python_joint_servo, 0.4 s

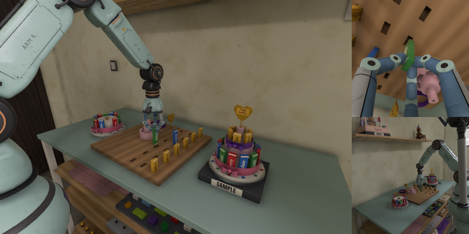R joints 8 30 103 1 42 -97, 487 -71 963, 0 0 -100, 3 100 0, 6, tips 0 -16 146, 6 7 143, -6 6 143. Torso joints 311. Base. Camera -73 -555 1286, 79 51 -34, 55 -84 0
arm.servo_j([0.142, 0.518, 1.805, 0.018, 0.733, -1.693])
arm.gripper.move(0.006)
arm.move_thumb(0.000, -0.016, 0.146)
arm.move_index(0.006, 0.007, 0.143)
arm.move_middle(-0.006, 0.006, 0.143)
torso.move(0.311)
base.move(0.000, 0.000, 0.000)

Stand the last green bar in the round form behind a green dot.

arm.servo_j([-0.007, 0.396, 1.777, -0.008, 0.887, -1.416])
arm.gripper.move(0.003)
arm.move_thumb(0.000, 0.005, 0.134)
arm.move_index(-0.006, -0.010, 0.132)
arm.move_middle(0.006, -0.010, 0.132)
